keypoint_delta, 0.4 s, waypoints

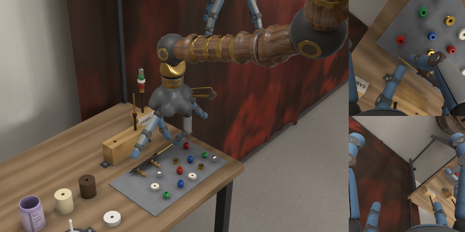R 186 574 1403, 0 100 0, -73 0 -68, 195, tips 0 -110 179, 109 0 179, 0 109 179, -109 0 179. L -3 801 1108, 0 100 0, 72 0 -70, 13, tips 0 16 178, 140 0 163, 0 -17 178, -146 0 158. Camera 852, 0 55 84, 100 0 0

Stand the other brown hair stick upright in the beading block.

R500500500500500500500501500 L501503499496500504503500498t500500500i506500494m500501500r499500500
